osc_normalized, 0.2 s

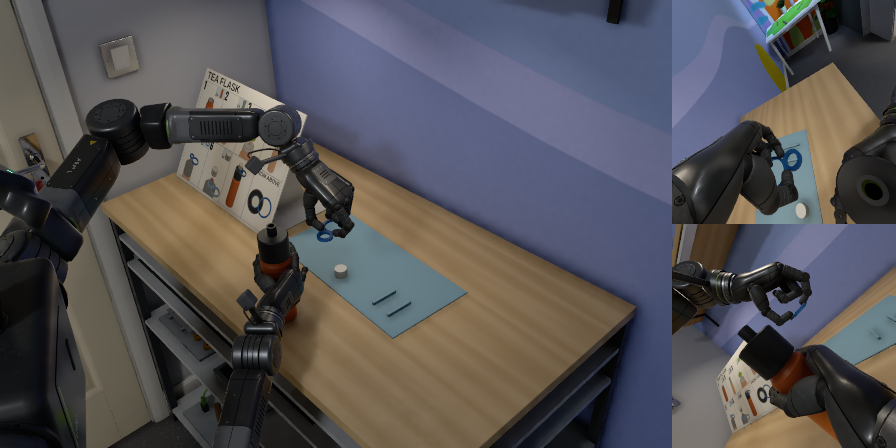R 414 334 116, -17 99 2, 98 16 12, 25, tips 25 39 122, 20 100 125, 3 59 122, -15 65 123, -31 111 98. L 535 292 172, 0 1 -100, -62 79 1, 11, tips 18 -28 107, 18 -63 108, 6 -44 63, -10 -42 57, -22 -42 51. Base. Camera 277 -698 900, 22 79 -57, 95 -31 -6

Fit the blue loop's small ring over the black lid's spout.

[0.000, 0.000, 0.000, 0.000, 0.000, 0.000, 0.78, 0.000, 0.000, 0.000, 0.000, 0.000, 0.000, 0.000, 0.000, 0.000, 0.000, 0.000, 0.000, 0.000, 0.000, 0.000, -0.212, 0.023, 0.180, -0.008, -0.003, -0.210, 1.00, 0.000, 0.000, 0.000, 0.000, 0.000, 0.000, 0.000, 0.000, 0.000, 0.001, -0.006, -0.006, 0.000, 0.000, 0.000, 0.000, 0.000, 0.000]
